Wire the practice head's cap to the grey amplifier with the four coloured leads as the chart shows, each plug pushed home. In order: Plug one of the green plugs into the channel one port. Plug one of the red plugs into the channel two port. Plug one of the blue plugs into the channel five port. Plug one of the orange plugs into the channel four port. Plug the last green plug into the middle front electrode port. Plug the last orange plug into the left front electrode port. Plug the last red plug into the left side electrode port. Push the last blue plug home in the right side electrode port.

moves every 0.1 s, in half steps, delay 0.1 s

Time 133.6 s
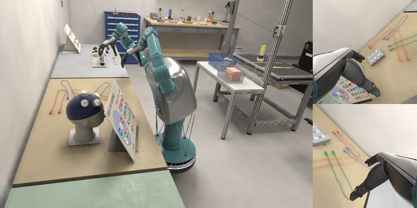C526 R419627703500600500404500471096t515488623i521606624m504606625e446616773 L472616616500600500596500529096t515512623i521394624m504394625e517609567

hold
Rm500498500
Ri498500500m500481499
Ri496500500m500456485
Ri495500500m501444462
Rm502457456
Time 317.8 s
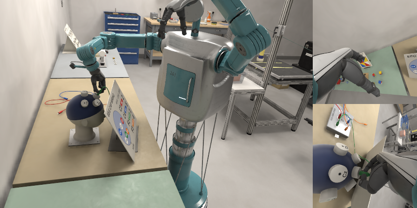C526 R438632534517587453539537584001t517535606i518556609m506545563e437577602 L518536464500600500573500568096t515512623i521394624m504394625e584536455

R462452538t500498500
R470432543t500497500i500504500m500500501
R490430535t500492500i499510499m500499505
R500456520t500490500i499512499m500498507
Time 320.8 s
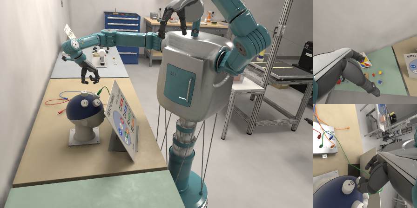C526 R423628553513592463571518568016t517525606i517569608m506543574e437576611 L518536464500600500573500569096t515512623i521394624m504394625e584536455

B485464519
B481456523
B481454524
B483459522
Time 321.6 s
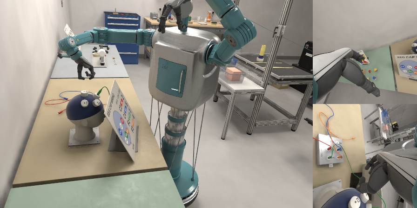C526 R413628567517592464564518575016t517525606i517569608m506543574e422576626 L518535489500600500565500576096t515512623i521394624m504394625e585536486

hold
hold
hold
hold
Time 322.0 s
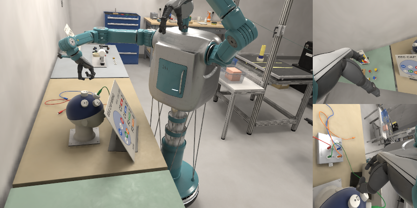C526 R414628566516592464564518575016t517525606i517569608m506543574e422576625 L518535488500600500565500576096t515512623i521394624m504394625e585536485

R500500498
hold
hold
R494510506504508498500
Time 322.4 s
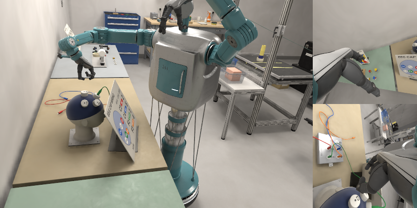C526 R414628566516592464564518575016t517525606i517569608m506543574e422576625 L518536487500600500565500576096t515512623i521394624m504394625e585536486

R488518512508516496500
R482528518512522494500
R480532524514526494500
R480536526516528494500
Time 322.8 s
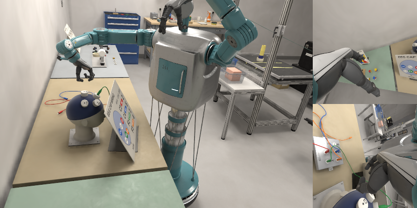C526 R411634570515594469575509565016t517525606i517569608m506543574e422578625 L518536487500600500565500576096t515512623i521394624m504394625e585536486

R482536528518528494500
R486536528518528494500
R488534528518528496500
R488534530520528496500
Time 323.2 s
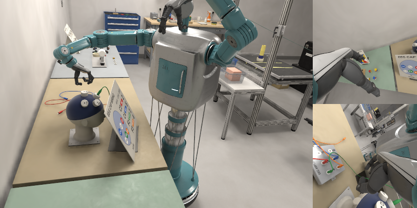C526 R407641577514597479588498548016t517525606i517569608m506543574e422582625 L518536487500600500565500576096t515512623i521394624m504394625e585536486

R490534532520528494500
R494536532520526494500
R496536532520526496500
R498536534520528496500
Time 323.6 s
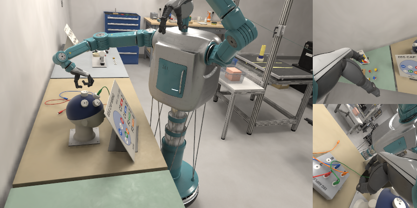C526 R406649584515598491595488528016t517525606i517569608m506543574e423586625 L518536487500600500565500576096t515512623i521394624m504394625e585536486

R500534536520528496500
R502534538520526494500
R504534538522526494500
R508532540522526496500
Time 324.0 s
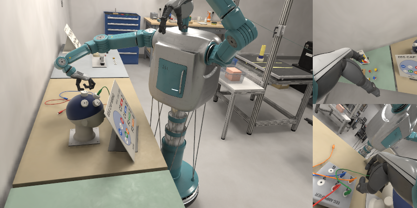C526 R407657593519598503598481506016t517525606i517569608m506543574e424590627 L518536487500600500565500576096t515512623i521394624m504394625e585536486

R510532542522524496500
R512534542522524496500
R514534542522526496500
R516532544524526496500
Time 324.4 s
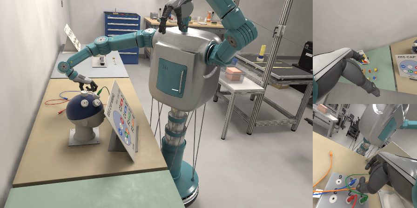C526 R409664602524596515596479484016t517525606i517569608m506543574e424593632 L518536487500600500565500576096t515512623i521394624m504394625e585536486

R518530544524524496500
R522530546522522496500
R524532548522524496500
R526532550524524496500
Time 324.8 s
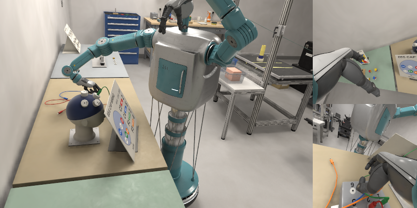C526 R414670613531591527591480463016t517525606i517569608m506543574e426596638 L518536487500600500565500576096t515512623i521394624m504394625e585536486

R528530550524522496500
R530528550524522496500
R534530552524522496500
R536530554522522496500
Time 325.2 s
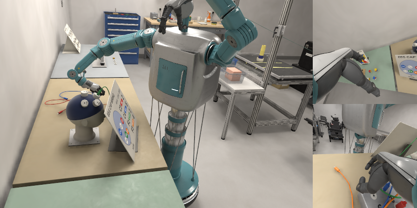C526 R422677624539584537583486445016t517525606i517569608m506543574e427598645 L518536487500600500565500576096t515512623i521394624m504394625e585536486

R538530556522522498500
R540530558522520498500
R540528558522520496500
R542528560522518496500
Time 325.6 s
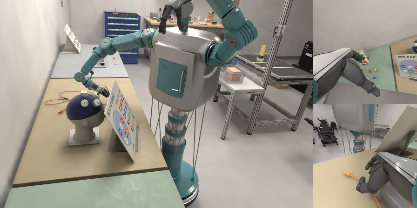C526 R431683636547577544573494431016t517525606i517569608m506543574e430599653 L518536487500600500565500576096t515512623i521394624m504394625e585536486

R540528558518516498500
R526520540510510500500
R512510520e498498502
R502504508e498498498
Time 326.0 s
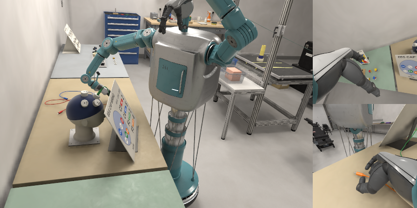C526 R437687645552572547567500426016t517525606i517569608m506543574e431599657 L518536488500600500565500576096t515512623i521394624m504394625e585536486

Re500500500
hold
R500500500
hold
hold
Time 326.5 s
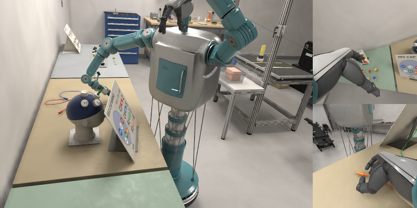C526 R437687646551572546567500426016t517525606i517569608m506543574e431599657 L518536487500600500565500576096t515512623i521394624m504394625e585536486

R524504496
R546512494
R548528496
R536544496500502498500
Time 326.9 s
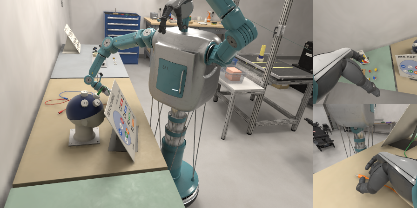C526 R444690645551572547567500426016t517525606i517569608m506543574e432598658 L518536488500600500565500576096t515512623i521394624m504394625e585536486

R520544498
R506532500500500500500
R500520500
R500512500
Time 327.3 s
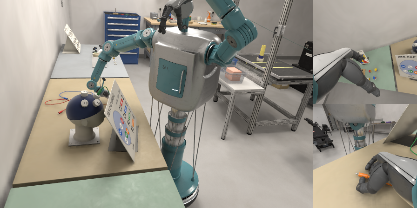C526 R447697644552572547567500426016t517525606i517569608m506543574e433605655 L518536487500600500565500576096t515512623i521394624m504394625e585536486

hold
hold
Ri499500500
hold
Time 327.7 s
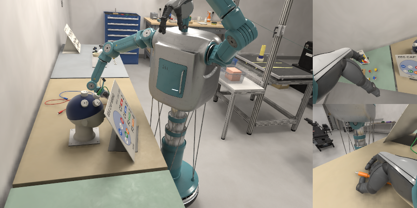C526 R447698644552572547567500426016t517525606i518569608m506543574e433605654 L518536487500600500565500576096t515512623i521394624m504394625e585536486

Rt499500501
hold
hold
Rt500505500i500495500
hold
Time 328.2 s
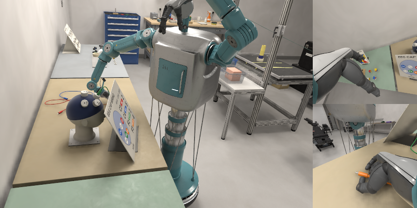C526 R447698644552572547567500426016t517525606i517569607m506543574e433605655 L518536487500600500565500576096t515512623i521394624m504394625e585536486

R500504500
Ri501496501
Ri500496501
Rt499502500i500496501
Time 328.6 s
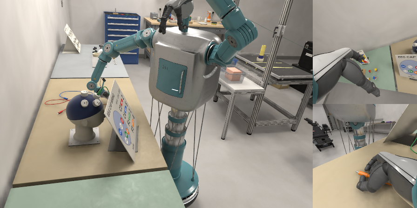C526 R447698644552572546567500426009t518530606i518564607m506543574e433605654 L518536487500600500565500576096t515512623i521394624m504394625e585536486

Rt499503500i500495500
Rt500504500i501495500
Ri501495500
Rt499501500i500495500
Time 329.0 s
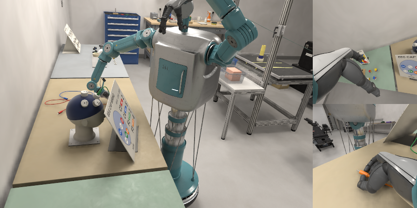C526 R447698644552572546567500426004t518532606i518559608m507543574e433605654 L518536487500600500565500576096t515512623i521394624m504394625e585536486

Rt499501499i500499499
Rt500504497i501496497m500500498
Rt500508496i501494496m500500497
Rt500508496i501493496m500500497
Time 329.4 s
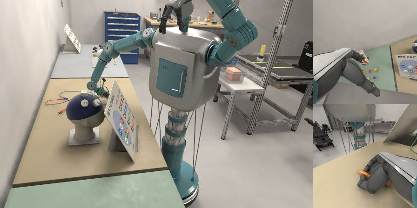C526 R447698644552572546567500426003t518533606i519557607m507543573e433605654 L518536487500600500565500576096t515512623i521394624m504394625e585536486

R500500500t500509496i501491496m500500497
R500500500m500500497
R502496500t500508497m500500497
R502490500m500500497
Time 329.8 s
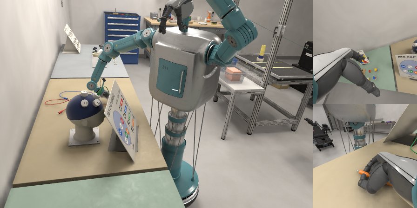C526 R447698644552572546567500426001t518534605i518557608m507544569e433604655 L518536487500600500565500576096t515512623i521394624m504394625e585536486

R500480500t501506498i502493496m500500497
R498472500t501503499i501496497m500500497
R500468500t501502500i501496498m500500497
R500464500m500500497
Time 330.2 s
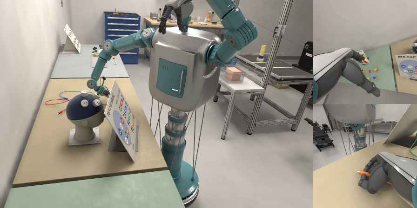C526 R447694644552572547567500426001t517535606i519557608m507544566e432601657 L518536487500600500565500576096t515512623i521394624m504394625e585536486

R500466500t501502499m500501498
R500474500
R500486500
hold
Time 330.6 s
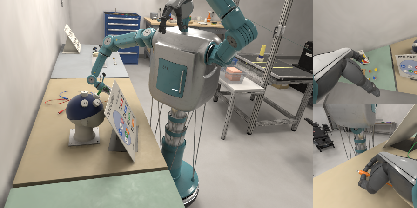C526 R447687644552572546567500426002t518534606i519557608m507545563e432595661 L518536487500600500565500576096t515512623i521394624m504394625e585536486

R500498500
hold
R500500500
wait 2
R500494500
R498484498500500498500
